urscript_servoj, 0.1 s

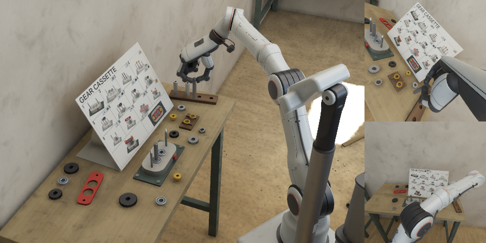R joints 15 31 61 9 93 -104, 725 -35 130, 2 2 -100, 55 84 2, 0, tips 25 50 154, 26 80 157, 9 63 90, -14 59 80, -31 59 73. Torso joints 325. Base. Camera -624 947 1246, 65 -44 -62, -57 -82 -1
servoj([0.2633, 0.5360, 1.0574, 0.1646, 1.6186, -1.8227])
rq_move(255)
set_thumb([0.025, 0.050, 0.154])
set_index([0.026, 0.080, 0.157])
set_middle([0.009, 0.063, 0.090])
set_ring([-0.014, 0.059, 0.080])
set_little([-0.031, 0.059, 0.073])
set_torso([0.325])
set_base([0.000, 0.000, 0.0000])

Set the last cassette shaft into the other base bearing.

servoj([0.2093, 0.3954, 1.2486, 0.2007, 1.5286, -1.7726])
rq_move(254)
set_thumb([0.026, 0.061, 0.150])
set_index([0.028, 0.070, 0.151])
set_middle([0.009, 0.064, 0.089])
set_ring([-0.014, 0.060, 0.080])
set_little([-0.030, 0.059, 0.073])
